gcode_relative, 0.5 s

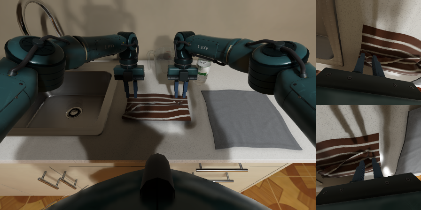R 562 -94 971, -28 0 -96, 0 -100 0, 22. L 563 109 969, -29 1 -96, -1 -100 0, 22. Base. Head 0 48. Camera 108 0 1408, 67 0 -74, 0 -100 0

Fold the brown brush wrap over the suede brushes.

T1 G91 G1 X35.5 Y-11.7 Z-8.2 A-0.1 B-15.3 C-0.4 S28.9
T2 G91 G1 X36.9 Y0.8 Z-8.6 A-0.4 B-15.2 C0.0 S30.5
